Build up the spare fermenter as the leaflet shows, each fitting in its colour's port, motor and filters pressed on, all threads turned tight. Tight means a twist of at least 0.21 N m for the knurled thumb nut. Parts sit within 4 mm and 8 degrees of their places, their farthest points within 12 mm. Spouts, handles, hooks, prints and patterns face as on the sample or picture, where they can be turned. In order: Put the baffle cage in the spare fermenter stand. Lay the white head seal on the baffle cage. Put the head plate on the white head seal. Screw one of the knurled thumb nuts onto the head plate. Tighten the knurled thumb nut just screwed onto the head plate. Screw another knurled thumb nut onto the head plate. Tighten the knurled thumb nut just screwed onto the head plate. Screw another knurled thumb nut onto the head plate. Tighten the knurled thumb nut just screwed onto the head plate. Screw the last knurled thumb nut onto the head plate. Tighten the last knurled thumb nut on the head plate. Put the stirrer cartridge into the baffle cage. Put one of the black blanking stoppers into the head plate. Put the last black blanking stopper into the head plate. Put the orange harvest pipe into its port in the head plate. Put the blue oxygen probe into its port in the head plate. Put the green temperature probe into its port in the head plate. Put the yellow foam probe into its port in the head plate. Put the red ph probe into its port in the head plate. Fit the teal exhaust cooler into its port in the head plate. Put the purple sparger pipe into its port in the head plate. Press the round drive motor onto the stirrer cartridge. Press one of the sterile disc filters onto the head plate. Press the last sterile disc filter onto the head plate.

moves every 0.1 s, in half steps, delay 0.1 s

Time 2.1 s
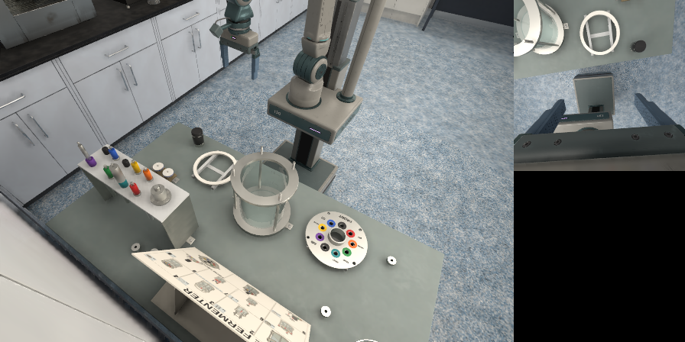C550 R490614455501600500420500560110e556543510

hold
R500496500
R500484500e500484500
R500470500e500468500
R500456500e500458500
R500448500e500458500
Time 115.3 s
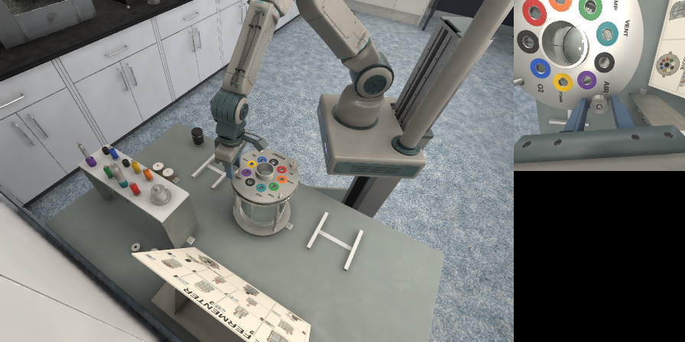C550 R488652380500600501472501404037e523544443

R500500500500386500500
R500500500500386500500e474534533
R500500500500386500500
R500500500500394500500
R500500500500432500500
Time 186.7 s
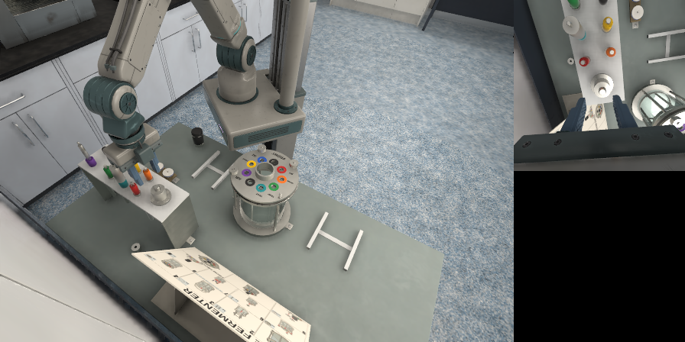C550 R434632357501600501564499576042e462530427

R434544459500568502500
R434562459500568502500
R438574461498564500500
R443586468498558500500
R453594473500548502500
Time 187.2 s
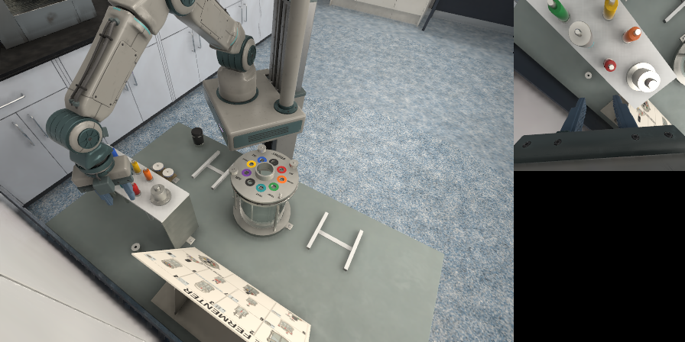C550 R417645346501600501597499525042e456545412

R468602480500534502500
R479608486498522500500
R489610495498510500500
R496610500e479562476
R502608500e480562478
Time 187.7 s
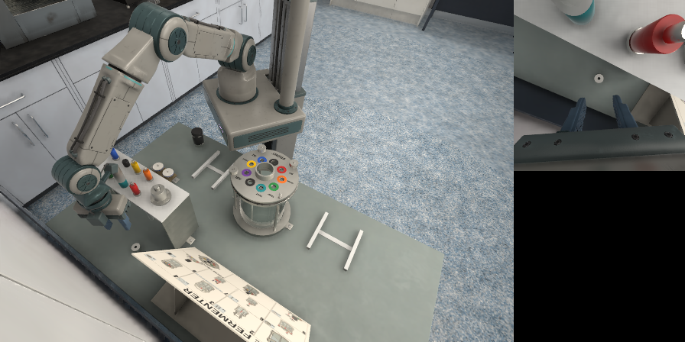C550 R409672341501600501600499497042e449564401

R502602500e482564478
R500582500
R500560500
R500530500
R500510502
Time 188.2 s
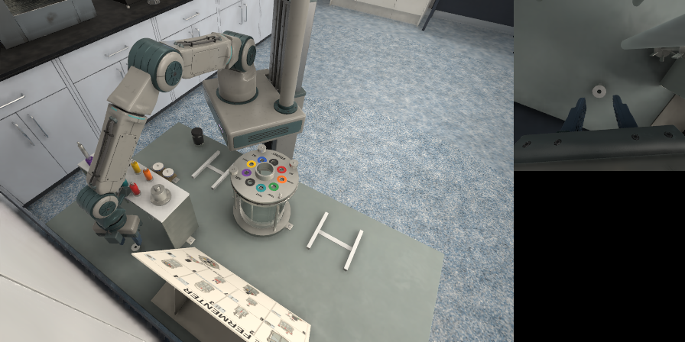C550 R409695341500600500600500497042e446578396

hold
hold
R500524500500502500500
R500546502
R500556502502502500500
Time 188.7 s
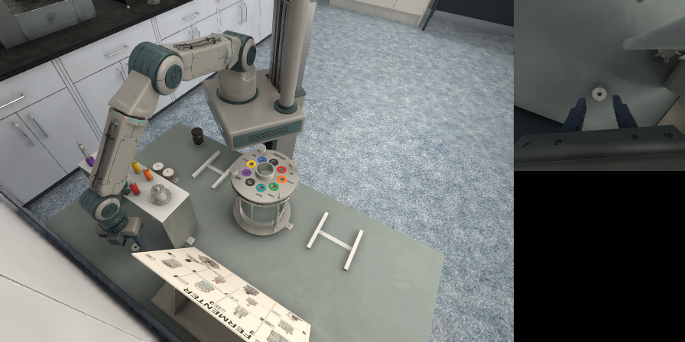C550 R409698341500600500600500497042e445580395

R500546500
R500528500
R500510502
hold
hold
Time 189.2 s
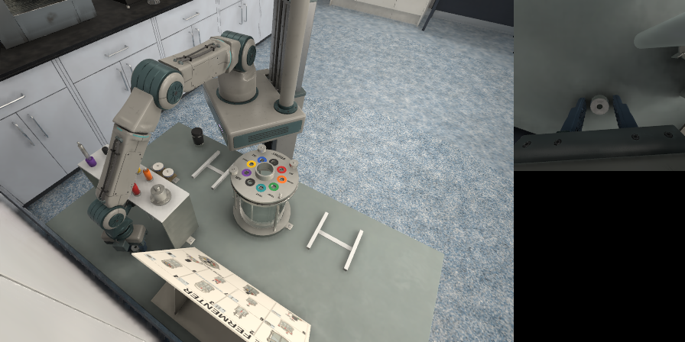C550 R409708342500600501600500496042e444588393

R500498500500500500460
R500498500500500500460
R500500500500500500463
R500500500
R500496500
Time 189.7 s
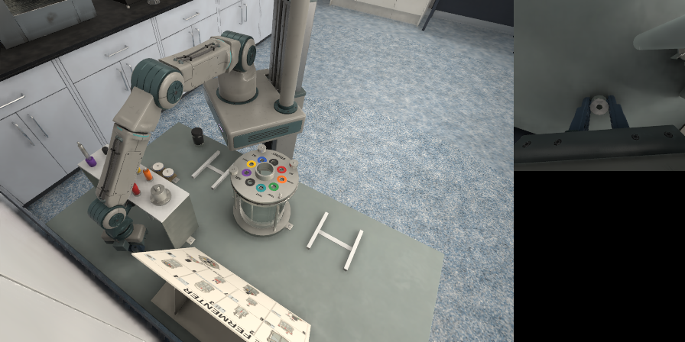C550 R409708342500600501600500496027e444588393

R500472500
R500442500
R500412500
R500398502500500500500
R500390500
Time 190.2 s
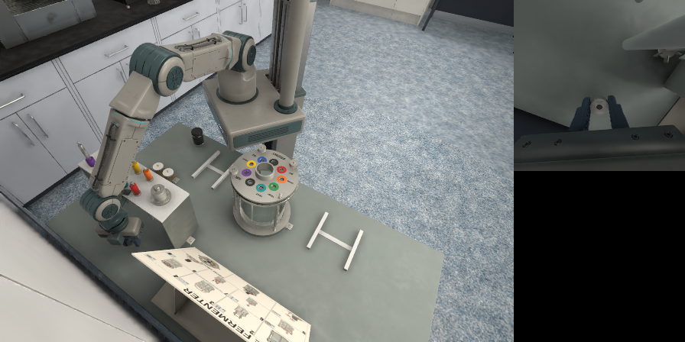C550 R409694342500600501600500496027e446580395

R502388500
R506388501500496500500e513428532
R512388503500490500500
R520390504500482500500
R530392505500472500500
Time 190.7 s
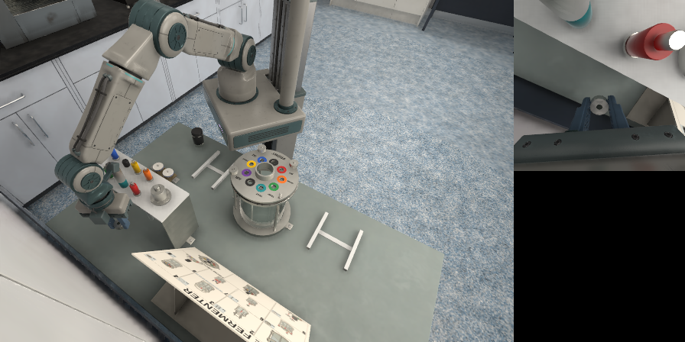C550 R410665342500600500600500501027e450560402

R544400505500460500500
R557408508502448500500
R573424512502436500500
R583440513500428500500
R587462513500422498500
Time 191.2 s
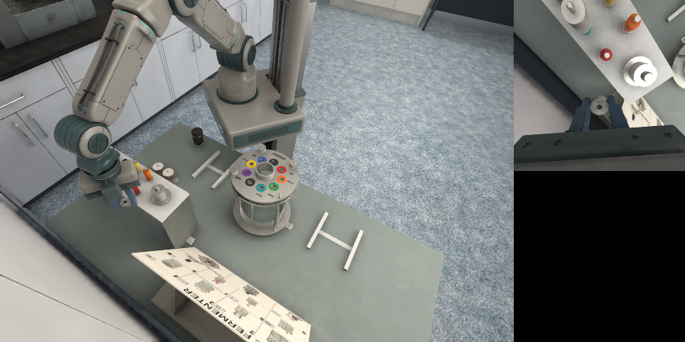C550 R425642344499600500590500544027e458543412

R587478511500422498500
R587492511502422500500
R587498511500422500500
R587500513500422500500
R587500513500422500500
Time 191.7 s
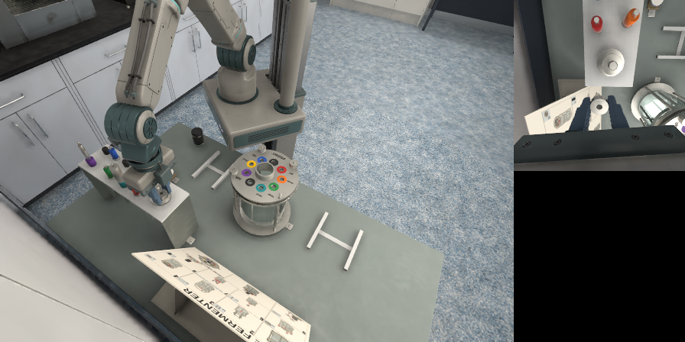C550 R448638347500600500539500592027e464535420

R587498513500422500500
R589498514500422500500
R587500513500422500500
R587500511500422500500e508496505
R587500511500422498500
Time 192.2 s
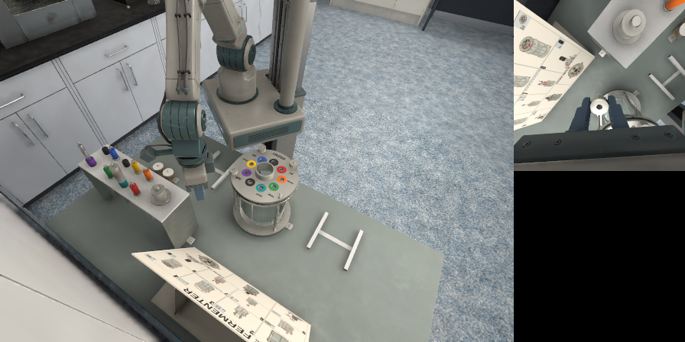C550 R471638351500600500469500595027e469531423

R585498513500422498500
R587498513500422500500
R587500513500422502500
R587500513500422500500
R587500511500422500500
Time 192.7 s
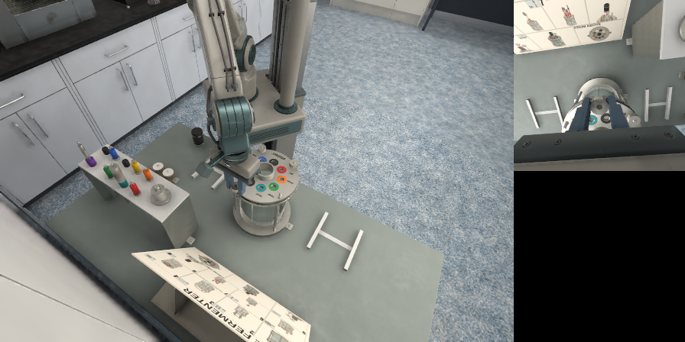C550 R493638354500600500414500551027e472530424

R587500513500422500500
R587502513500424500500
R585508513500426500500
R577518510500432500500
R552532506500454500500
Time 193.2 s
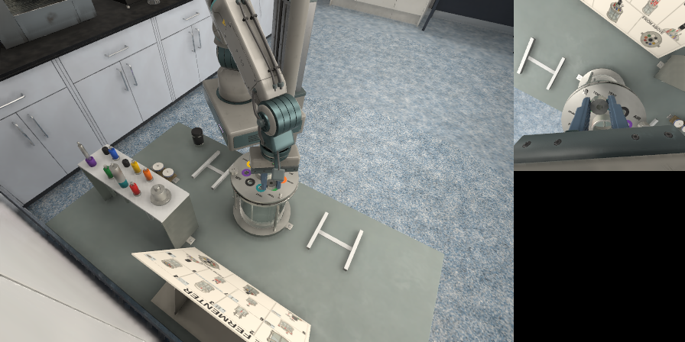C550 R516639357499600500401499484027e476532420

R524542503500478500500
R506530503
hold
hold
hold
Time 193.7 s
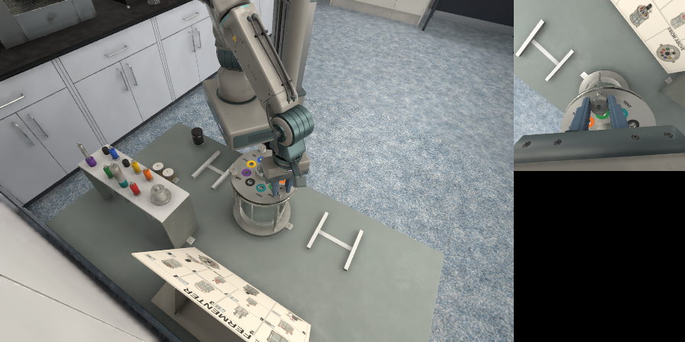C550 R521646358499600500405500469027e478536415

hold
R500504500
R502508502498500498500
R502510502
R500508502
R500510500
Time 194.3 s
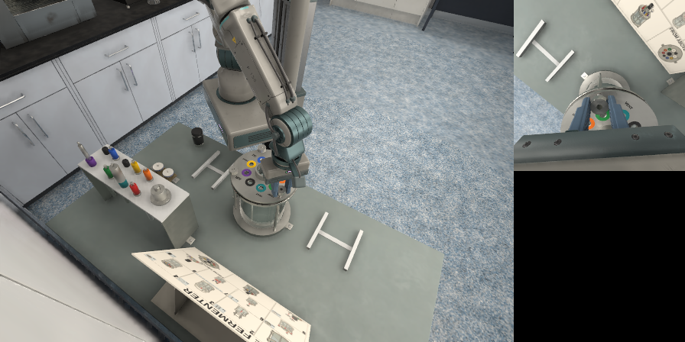C550 R521647358500600499405500469027e478536415

R500510500
R500510500
R500508500
R500510500
R500510500
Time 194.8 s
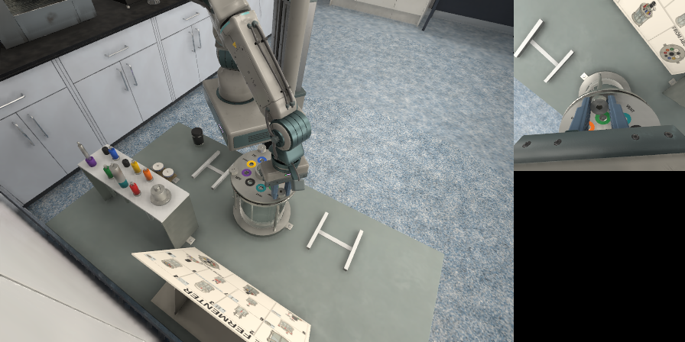C550 R521650358500600500405500469027e478537413

R500510500
R500508500
R500510500
R500512500
R500500500
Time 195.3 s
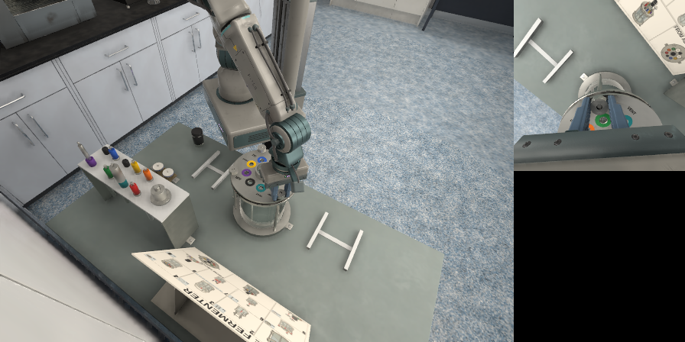C550 R521652358500600499405500469027e479538412

hold
hold
hold
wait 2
R500500500500544500504
R498500500500590500500
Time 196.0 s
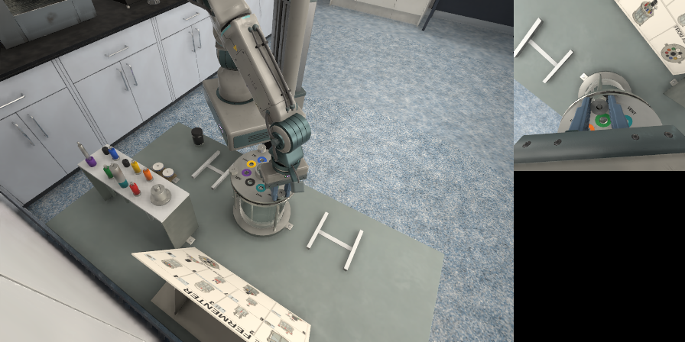C550 R521652358500600499404500471027e479538412

R498500500500612500500
R498500500500614500500
R498502500500614500500
R498502500500614500500
R498502500500614500500
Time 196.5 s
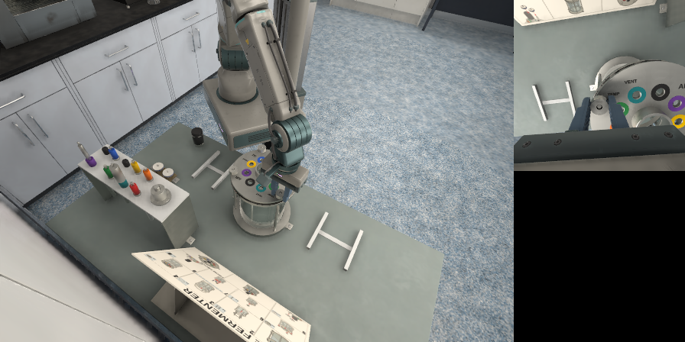C550 R521652358499600499424500565027e488535416

R498502500500614500500
R498502500500614500500
R500502500500614500500
R500502500500614500500
R500500500500598500500e524500505
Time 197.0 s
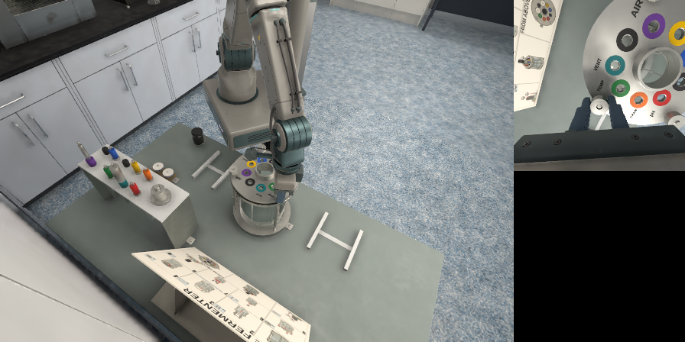C550 R521652358498600501517500599027e498534418

R500500500500522498500
R500498500500440496510
R500498500500394498500
R500498500500386500500
R500500500500386500500
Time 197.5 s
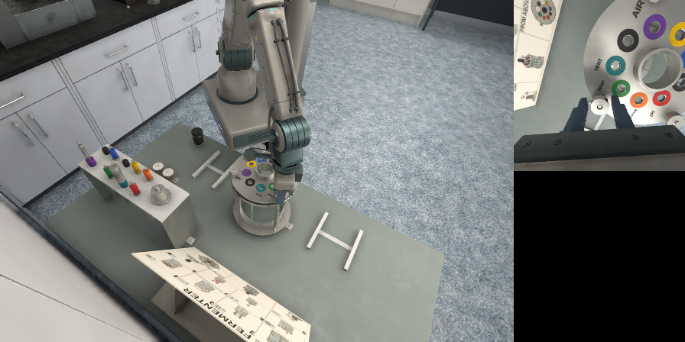C550 R520651358499600501496499600037e497534418

R500500500500386498500
R500500500500386498500
R500498502500386500500
R500498502500386500500
R500500500500386500500
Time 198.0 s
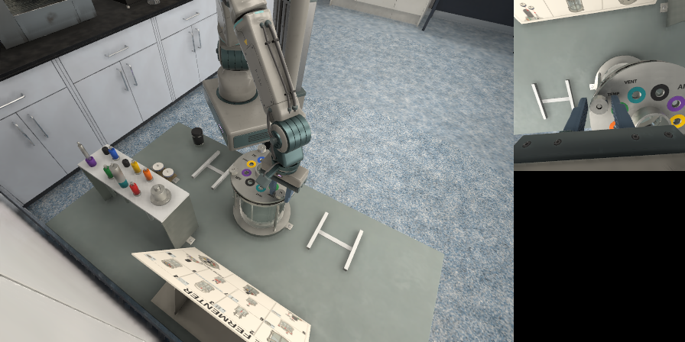C550 R521651358500600501412499547037e488535415

R500500500500386500500e460516484
R500500500500386500500
R500500500500388500500
R500500500500388500500
R500500500500386500500
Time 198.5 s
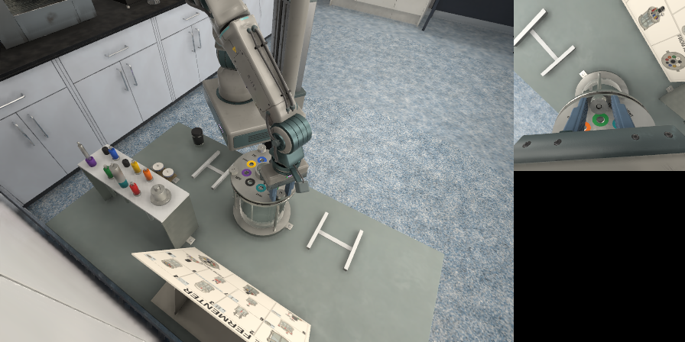C550 R521651358499600501414500449037e478539412

R500500502500386500500
R500500502500386500500
R500500502500386500500e458528483
R500500500500386500500
R498502500500388500500
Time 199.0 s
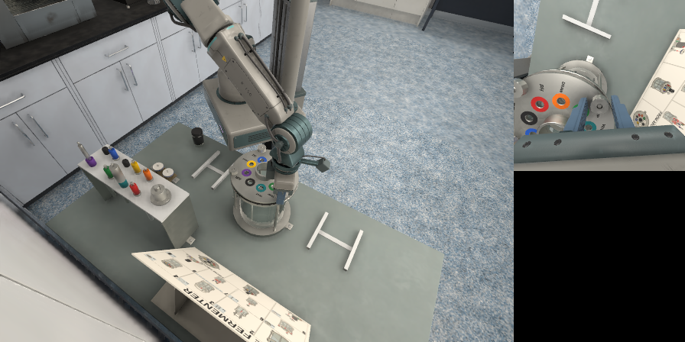C550 R521651358499600501500501400037e468544408

R500500500500386500500
R500500500500386500500
R500500500500386500500
R500500500500386500500e465538486
R500500502500386498500
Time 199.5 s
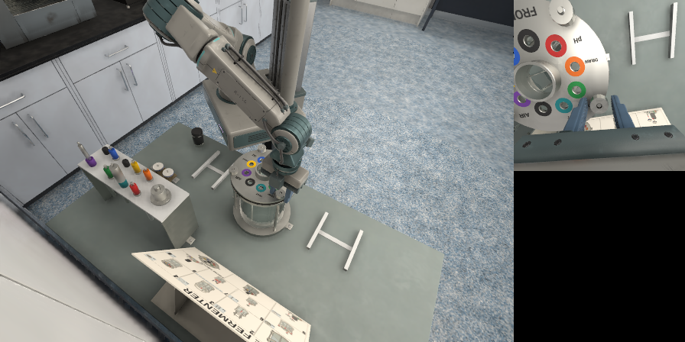C550 R521652358499600501586502448037e459552404

R500500500500388498500
R500500500500388500500
R502500500500394500500
R500500500500432500500e483524492
R500500502500472500500
